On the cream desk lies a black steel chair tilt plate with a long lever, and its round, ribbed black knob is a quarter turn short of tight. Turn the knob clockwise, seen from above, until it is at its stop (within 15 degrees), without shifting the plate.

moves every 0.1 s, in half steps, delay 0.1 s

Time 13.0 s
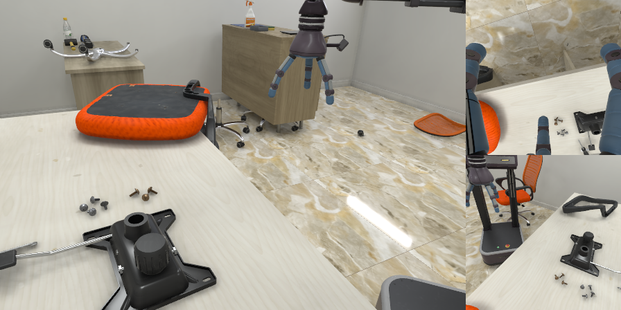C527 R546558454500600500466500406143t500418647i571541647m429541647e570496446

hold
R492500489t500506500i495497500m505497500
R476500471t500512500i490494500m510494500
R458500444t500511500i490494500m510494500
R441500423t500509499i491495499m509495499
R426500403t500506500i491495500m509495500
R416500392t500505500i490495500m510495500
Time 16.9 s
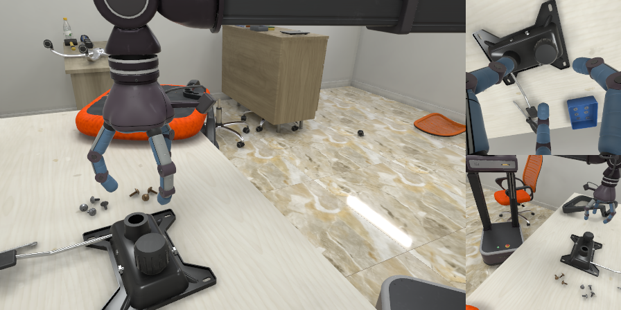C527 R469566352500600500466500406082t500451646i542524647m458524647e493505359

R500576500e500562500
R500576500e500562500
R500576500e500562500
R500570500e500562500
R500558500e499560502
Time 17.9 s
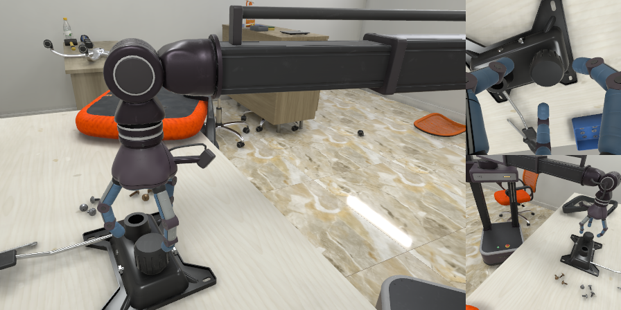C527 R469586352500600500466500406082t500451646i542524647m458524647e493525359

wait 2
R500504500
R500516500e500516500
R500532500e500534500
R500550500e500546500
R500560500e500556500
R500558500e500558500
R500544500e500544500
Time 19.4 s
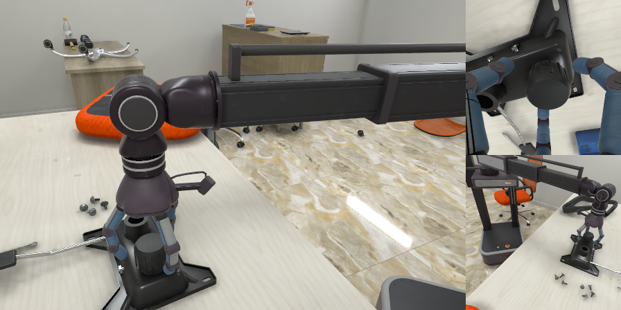C527 R469598352500600500466500406082t500451646i542524647m458524647e493536359

Rt500505500i496498500m504497500
Rt500505500i496497500m504497500
Rt500505500i496497500m504497500
Rt500505500i495497500m505498500
Rt500505500i495498500m505498500
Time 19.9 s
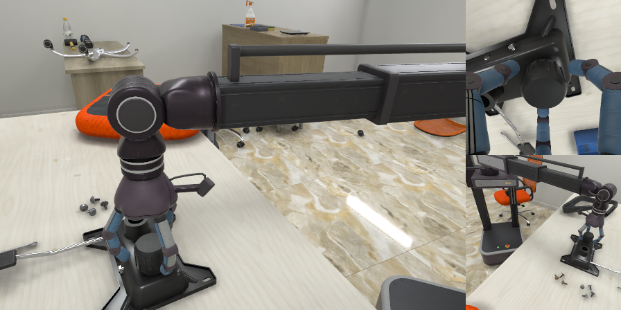C527 R469598351500600500466500406068t500459647i537521647m464521647e493536358

Rt500505500i495498500m505498500
Rt500505500i495497500m505497500
Rt500505500i495497500m505497500
Rt500505500i495497500m505497500
Rt500505500i498499500m500499500
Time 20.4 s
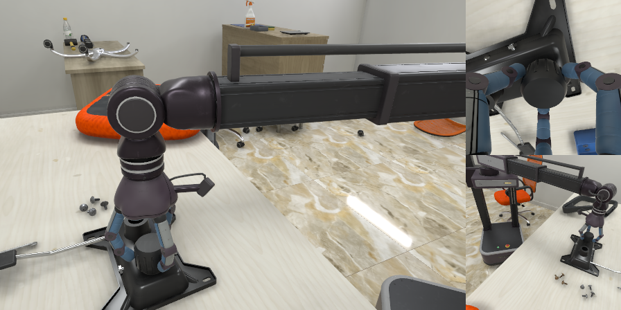C527 R469598351500600500466500406051t500467647i529517647m471517647e493536358

Rt500503499i495497498m505497498
Rt500508498i489493496m512493496
Rt500512495i483490493m518489493
R500500500500502500500t500513495i482490493
R500500500500516500500m517490493
R500500500500534500500
R500500500500560500500
R500500500500586500500i482492493
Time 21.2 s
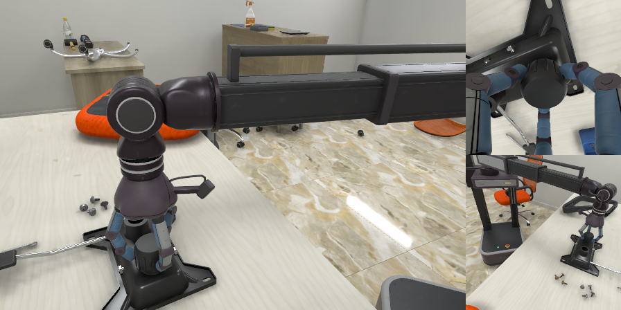C527 R468598351500600500457500410048t500469646i528515646m473517646e493536358

R500500500500610500500
R500500500500626500500
R500500500500630500500
R500500500500628500500
R500500500500616500500
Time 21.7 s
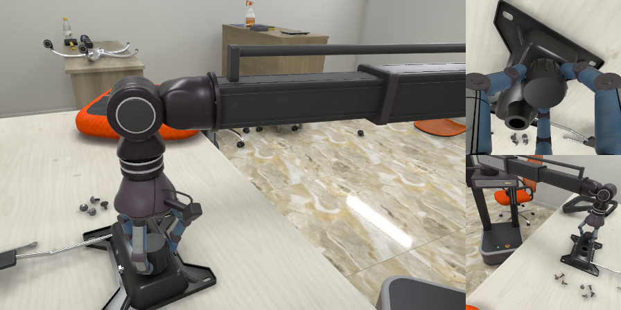C527 R469598351500600500408500462048t500469646i528515646m473517646e493536358

R500500500500602500500
R500500500500584500500m515489494
R500500500500568500500
R500500500500552500500
R502500501500538500500
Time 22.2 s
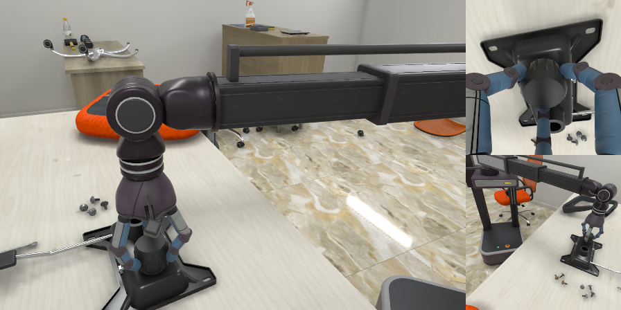C527 R469598351500600500403500522048t500469646i528515646m472516646e493536357

R502500501500528500500
R502500501500520500500i482493494
hold
hold
hold
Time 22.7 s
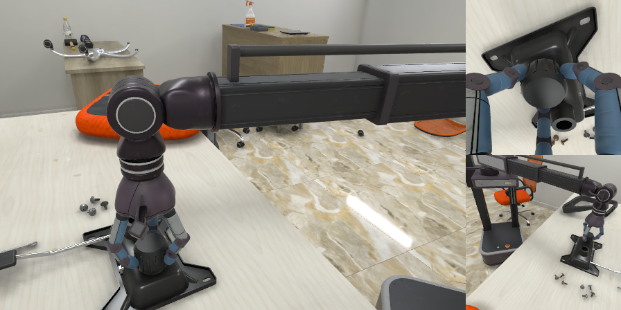C527 R469598351500600500407500538048t500469646i529515647m473517646e493536358

Ri480494493m515487494
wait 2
Rt500506498i490497497m507493497
R500500500500500500500t500501500i500499500m501500500
Rt500499500i501500500m499501500
Rt500498500i501501500m499501500
Rt500498500i501501500m498501500
Rt500498500i502502500m498501500
Rt500492500i506505500m493503500
Rt500487500i510507500m488505500
Rt500483500i513509500m485507500
